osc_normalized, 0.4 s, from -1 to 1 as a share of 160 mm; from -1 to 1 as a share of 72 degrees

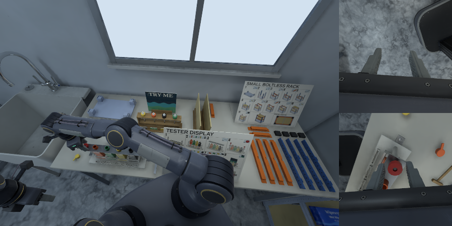R 500 262 133, 0 -2 -100, 100 6 -1, 40. L 298 402 183, 0 0 -100, -50 -86 0, 52. Base. Head -25 52. Camera 41 -29 799, 56 -26 -79, -42 -91 0

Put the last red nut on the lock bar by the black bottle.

[-0.015, -0.047, 0.109, -0.001, 0.001, -0.021, 0.32, 0.000, 0.000, 0.000, 0.000, 0.000, 0.000, 0.05, 0.000, 0.000, 0.000, 0.000, 0.000]
